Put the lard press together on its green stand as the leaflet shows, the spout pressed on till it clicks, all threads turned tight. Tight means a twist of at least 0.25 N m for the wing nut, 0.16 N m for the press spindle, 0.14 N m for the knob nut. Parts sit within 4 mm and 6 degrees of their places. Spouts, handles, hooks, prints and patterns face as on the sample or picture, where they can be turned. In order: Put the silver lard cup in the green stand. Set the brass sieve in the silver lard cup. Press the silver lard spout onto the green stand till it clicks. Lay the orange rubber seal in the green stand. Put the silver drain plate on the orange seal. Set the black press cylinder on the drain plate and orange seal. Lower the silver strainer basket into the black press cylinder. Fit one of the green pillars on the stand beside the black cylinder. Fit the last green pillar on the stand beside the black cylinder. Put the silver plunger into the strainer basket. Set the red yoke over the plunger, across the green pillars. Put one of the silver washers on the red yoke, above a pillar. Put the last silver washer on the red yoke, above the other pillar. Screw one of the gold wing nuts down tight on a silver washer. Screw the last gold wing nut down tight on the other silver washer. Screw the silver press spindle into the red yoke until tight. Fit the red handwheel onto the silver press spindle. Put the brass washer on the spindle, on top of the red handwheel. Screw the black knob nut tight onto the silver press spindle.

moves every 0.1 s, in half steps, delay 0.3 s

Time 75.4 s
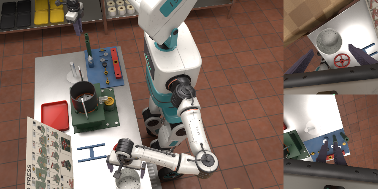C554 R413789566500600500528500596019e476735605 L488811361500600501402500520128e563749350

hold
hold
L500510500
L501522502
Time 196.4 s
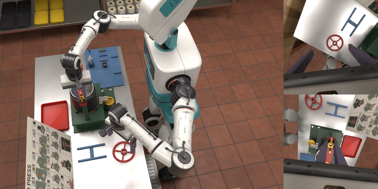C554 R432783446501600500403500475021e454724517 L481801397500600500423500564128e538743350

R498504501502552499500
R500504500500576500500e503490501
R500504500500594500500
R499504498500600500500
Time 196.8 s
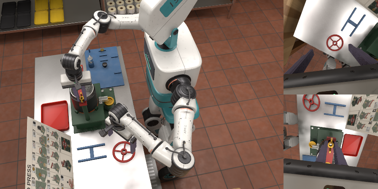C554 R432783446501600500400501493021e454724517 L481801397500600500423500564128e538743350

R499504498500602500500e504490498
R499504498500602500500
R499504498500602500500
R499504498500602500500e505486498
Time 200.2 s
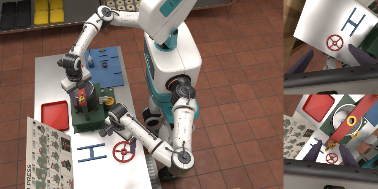C554 R431783445499600500560501580063e457717516 L481801397500600500423500564128e538743350

R501500502500396500500e494510501
R500500500500396500500
R500500500500396500500
R500500500502396499500e498510496
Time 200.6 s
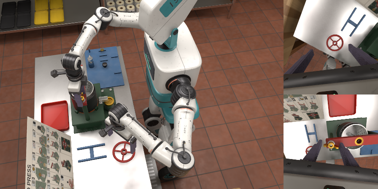C554 R431783445500600499485501599063e456720517 L481801397500600500423500564128e538743350

R500500500500396500500
R502500499500396500500
R500500500501396502500e497508499
R500500500501396502500
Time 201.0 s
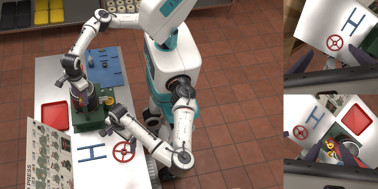C554 R431783445501600500419501559063e455722517 L481801397500600500423500564128e538743350

R500498500500396500500
R498500501500396500500e498508501
R500502500500396500500
R501500502500396500500
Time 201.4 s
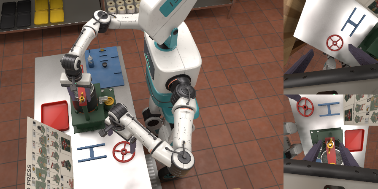C554 R432783445500600500401500485063e454725516 L481801397500600500423500564128e538742350

R500500500500396500500e499504503
R500500500500396500500
R500500500500396500500
R500500500500396500500
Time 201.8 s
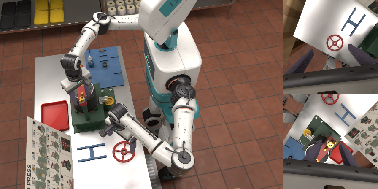C554 R432783446501600500441501419063e454726516 L481801397500600500423500564128e538743350

R500500500500396500500e500504504
R500500500498396501500
R500498500498396501500
R500500500500400500460e499502498
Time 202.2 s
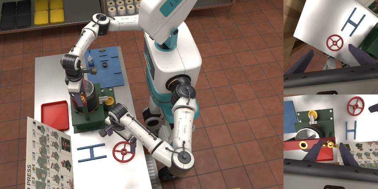C554 R432783446500600501516501401063e453728516 L481801397500600500423500564128e538743350

R500500500502416499460
R502500499500436500460
R500500500500464500460
R498500501500488500473
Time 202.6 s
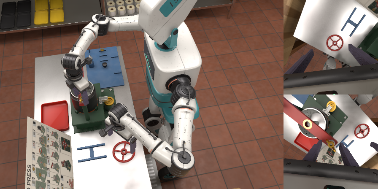C554 R431783446500600500579500439063e453729516 L481801397500600500423500564128e538743350

hold
R498500501500500500500
hold
hold
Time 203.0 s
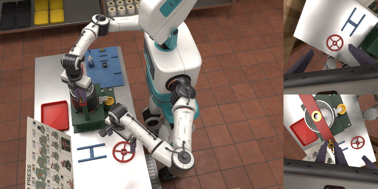C554 R432783446500600500591500459020e453729516 L481801397500600500423500564128e538743350

R498500501500526500500
R498500501500554500500
R498500501500578500500e501494502
R498500501500596500500
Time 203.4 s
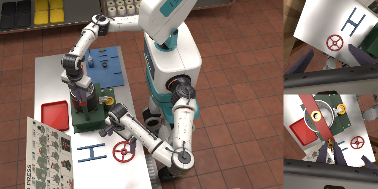C554 R432783446500600500590500457020e453730516 L481801397500600500423500564128e538743350

R498500501500602500500e502490499
R498500501500604500500
R498500501500604500500
R498500501500604500500e502490499
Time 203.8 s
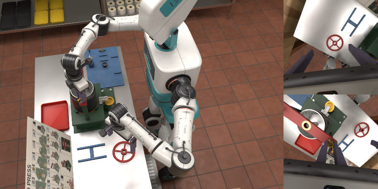C554 R432783446500600500548500412020e453728517 L481801397500600500423500564128e538743350

R499500498500604500500
R499500498500604500500
R499500498500604500500e504490498
R499500498500604500500
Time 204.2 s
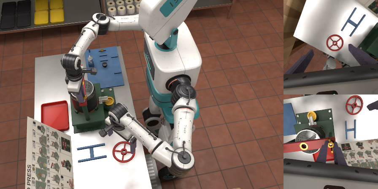C554 R432783446500600500472500404020e453727517 L481801397500600500423500564128e538743350

R497500499500604500500
R497500499500604500500e504488498
R497500499502604499500
R497500499502604499500
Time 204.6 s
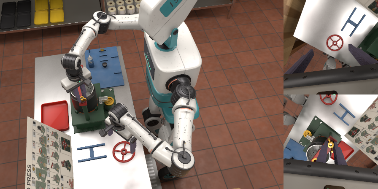C554 R432783446500600500412500452020e454725517 L481801397500600500423500564128e538743350

R497500499501604502500e505488498
R497500499501604502500
R497500499500604500500e506486499
R497500499500604500500
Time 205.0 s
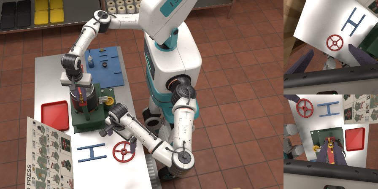C554 R432783446501600500404500528020e455723517 L481801397500600500423500564128e538743350

R497500499501604502500
R497500499501606502500e506486499
R497500499500606500500
R497500499501604502500
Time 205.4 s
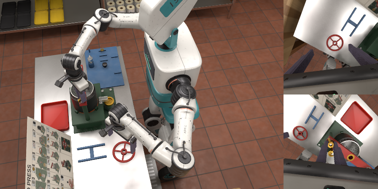C554 R432783446501600500451500587020e456721517 L481801397500600500423500564128e538743350

R496500500501604502500e509484496
R496500500500604500500
R496500500501604502500
R496500500501604502500e511484495
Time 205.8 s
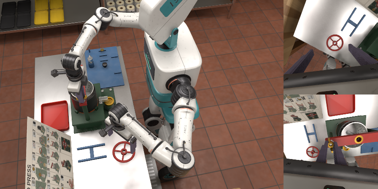C554 R432783446500600500528500596020e457718516 L481801397500600500423500564128e538743350

R497500499500604500500
R498500501501602502500
R498500501501586502500e509484496
R498500501500564500540
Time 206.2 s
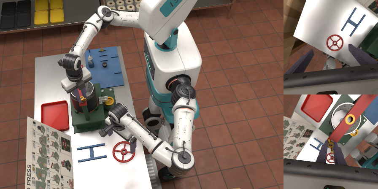C554 R432783446500600500588500548020e459715516 L481801397500600500423500564128e538743350

R498500501500538500540
R498500501500516500540
R498500501501504502540
R500500500500500500522
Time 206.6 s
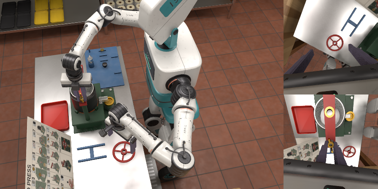C554 R432783446500600499600499493020e460713515 L481801397500600500423500564128e538743350

hold
hold
hold
hold
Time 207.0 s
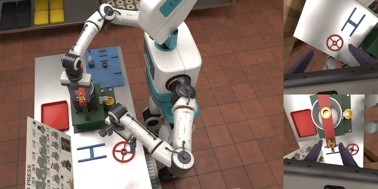C554 R431783446500600500599500489063e460713515 L481801397500600500423500564128e538743350

hold
R500502500500474500500
R500502500500446500500
R500500500500422500500e496508500
R500498500501406502500
R502500499501398502500
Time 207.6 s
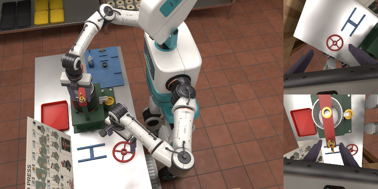C554 R431783446500600500600500502063e459714516 L481801397500600500423500564128e538743350

R500500500500396500500e494510501
R500500500500396500500
R500500500500396500500
R500502500502396499500
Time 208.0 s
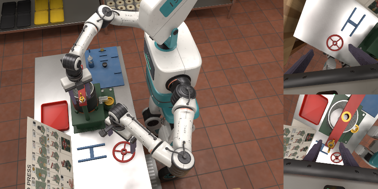C554 R432783446500600500574500567063e458716516 L481801397500600500423500564128e539743350

R498500501500396500500e496508500
R500500500500396500500
R500498500500396500500
R500500500500396500500
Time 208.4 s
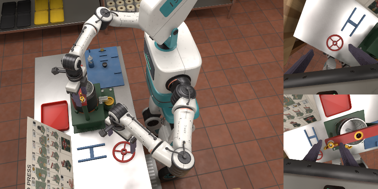C554 R432783446500600500505500600063e456719517 L481801397500600500423500564128e538743350

R500500500500396500500e496508500
R500500500500396500500
R500500500500396500500
R500502500500396500500e497508499
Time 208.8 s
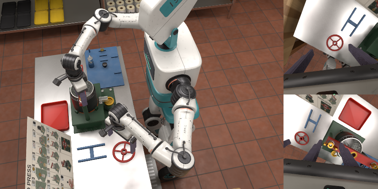C554 R432783446500600500433501574063e455722517 L481801397500600500423500564128e538743350

R500500500501396502500
R502500499501396502500
R500500500500396500500e497508499
R500500500499396498500
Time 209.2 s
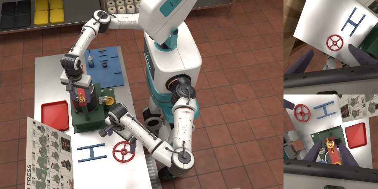C554 R431783446500600500400500504063e454724517 L481802397500600500423500564128e538743350

R500500500500396500500
R500500500500396500500e499508503
R500500500500396500500
R500500500500396500500
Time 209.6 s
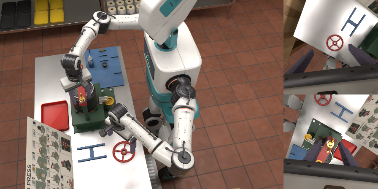C554 R432783446500600500420500440063e454726517 L481801397500600500423500564128e538743350

R500502500500396500500e499504503
R500500500500396500500
R500498500500396500500
R500500500500396500500e499506503
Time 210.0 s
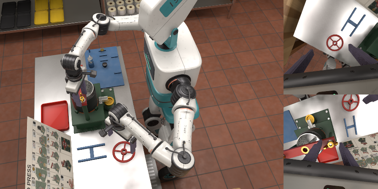C554 R432783446500600500496500400063e453728516 L481801397500600500423500564128e538743350

R497502499498400501460
R500500500500416500460
R500500500500436500460
R500500500500464500500
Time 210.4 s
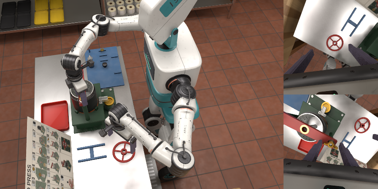C554 R432783446500600500568500427063e453729516 L481802397500600500423500564128e538743350

R500500500500488500467
hold
hold
hold
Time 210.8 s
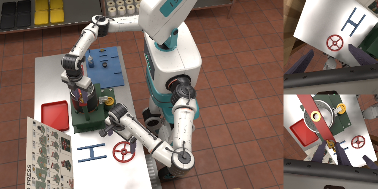C554 R432783446500600500591500459020e453730516 L481801397500600500423500564128e538743350

R498500501500500500500
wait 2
R498500501500526500500e502490499
R498500501500554500500
R498500501500578500500
R498500501500594500500
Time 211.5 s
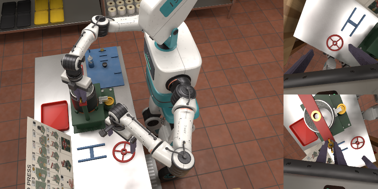C554 R432783446500600500588500452020e453730516 L481801397500600500423500564128e538743350

R498500501500602500500e503492501
R498500501500606500500
R500500500500606500500
R500500500500604500500e502490499
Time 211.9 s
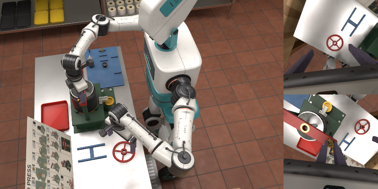C554 R432783446500600500540500408020e453729516 L481802397500600500423500564128e538743350

R500500500500604500500
R499500498500604500500
R499500498500604500500e504490498
R499500498500604500500
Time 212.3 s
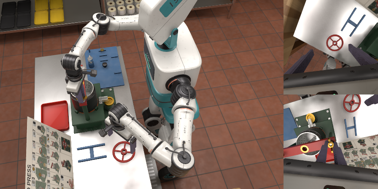C554 R432783446500600500462500407020e453727517 L481801397500600500423500564128e538743350

R499500498500604500500
R499500498500604500500e503492501
R499500498500604500500
R497500499500604500500e505486496
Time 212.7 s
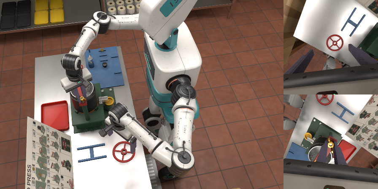C554 R432783446500600500408500461020e454726517 L481801397500600500423500564128e538743350

R497500499500604500500
R497500499500604500500
R497500499500604500500e505488496
R497500499500604500500
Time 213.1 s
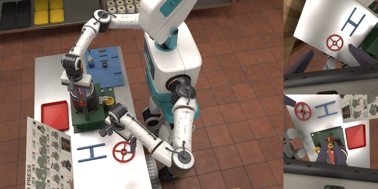C554 R432783446500600500407500537020e455723517 L481801397500600500423500564128e538743350

R497500499500604500500
R497500499500604500500e505488498
R497500499500604500500
R496500500500604500500
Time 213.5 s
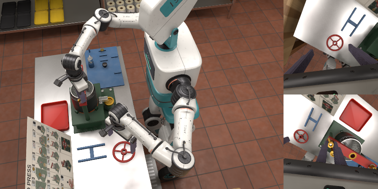C554 R432784446500600500461500592020e455721517 L481801397500600500423500564128e538743350

R496500500500604500500e507486497
R496500500500606500500
R496500500501606502500
R496500500501604502500e510484493
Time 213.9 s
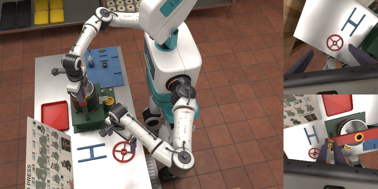C554 R432784446501600500537500593020e457718517 L481801397500600500423500564128e538743350

R496500502500604500500
R496500502500600500500
R496500502502586499500e510486493
R498500501502566499540
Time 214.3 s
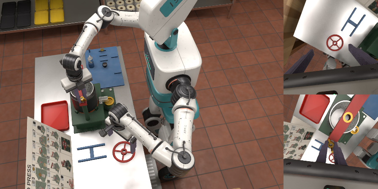C554 R432784445500600499592500539020e458716516 L481801397500600500423500564128e538743350

R498500501501538502540
R498500501501516502540
R498500501500504500540
R500500500500500500535
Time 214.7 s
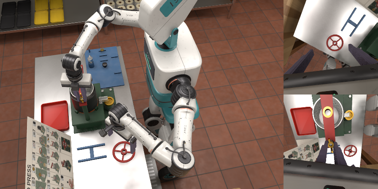C554 R432784445500600500600500491020e460713515 L481801397500600500423500564128e538743350

hold
hold
hold
hold
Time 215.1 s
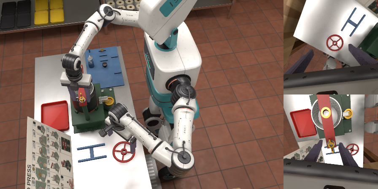C554 R432784446500600500599500489063e460713515 L481801397500600500423500564128e538743350

hold
R500500500500474500500
R500500500500446500500
R500500500500422500500e494510501
R500500500500406500500
R500500500500398500500
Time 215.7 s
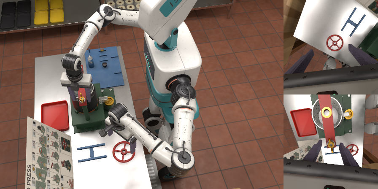C554 R432784446500600500600500502063e459714516 L481801397500600500423500564128e539743350

R500502500500396500500e494512501
R500500500500396500500
R500500500500396500500
R500500500500396500500e494510501
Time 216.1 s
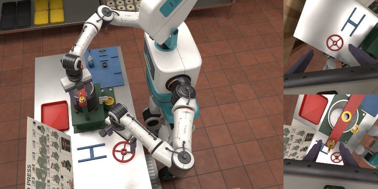C554 R432784446500600500574500567063e458717516 L481801397500600500423500564128e539743350

R500500500500396500500
R500500500500396500500
R500500500500396500500
R500500500500396500500e497508499
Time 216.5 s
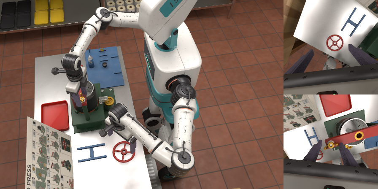C554 R431784446500600500505500600063e456720517 L481801397500600500423500564128e538743350

R500500500501396502500
R500500500501396502500
R500500500500396500500e497506499
R500500500500396500500
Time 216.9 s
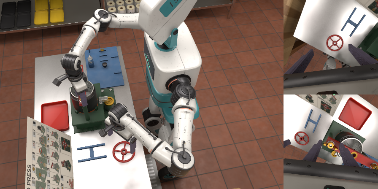C554 R431784446500600500433500574063e455722517 L481802397500600500423500564128e538743350

R500500500500396500500
R500502500500396500500
R500500500500396500500e498506501
R500500500500396500500
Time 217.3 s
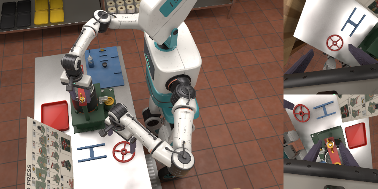C554 R432784446500600500400500504063e454725517 L481801397500600500423500564128e538743350

R500500500501396502500
R500500500500396500500e499506503
R500500500500396500500
R500500500500396500500
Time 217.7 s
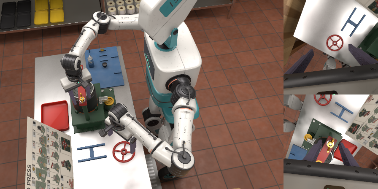C554 R432784446500600500426500432063e453727517 L481801397500600500423500564128e538743350

R502500499500396500500e499504498
R500500500500396500500
R500500500500396500500
R500500500500396500500
